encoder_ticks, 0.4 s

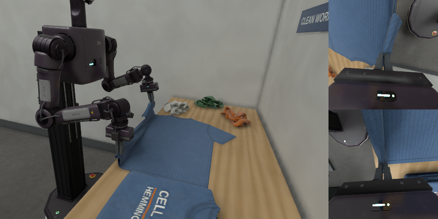R joints -6 8 -4 115 23 -110 -107, 404 -252 871, -1 0 -100, 100 0 -1, 3. L joints -14 20 -10 135 42 -109 -111, 377 249 946, 23 0 -97, -97 0 -23, 4. Torso joints 781. Base. Camera 768 -939 1372, -23 91 -36, 96 27 7
1985,2141,1999,3353,2313,794,833,3,1894,2273,1930,3586,2522,812,781,4,781,0,0,2048

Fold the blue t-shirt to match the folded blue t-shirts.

2026,2136,1999,3315,2307,793,834,0,2005,2251,1923,3499,2511,795,769,0,780,0,0,2048
